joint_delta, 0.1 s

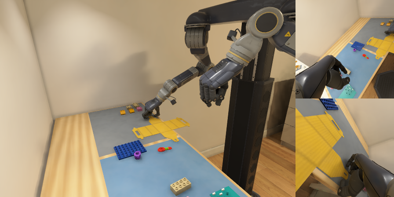R joints -28 -48 34 112 -5 -37 20, 262 -396 777, -5 -30 -95, 98 -20 1, 27, tips 16 18 106, 16 76 107, 6 43 74, -10 40 65, -21 39 59. L joints 56 67 -67 120 77 -90 25, 385 132 1064, -21 -6 -98, -81 57 14, 3, tips 15 -34 125, 16 -60 125, 6 -44 74, -10 -40 66, -22 -39 59. Torso joints 628. Base. Camera 830 442 1263, -52 -79 -33, -83 56 -5

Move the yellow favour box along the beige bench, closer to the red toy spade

R495492510540517462494494t501504499i500497500m500500496r500500497l500501497 L500500500500500500500501t500500500i499500500m500500500r500500499l500500500 B500500500
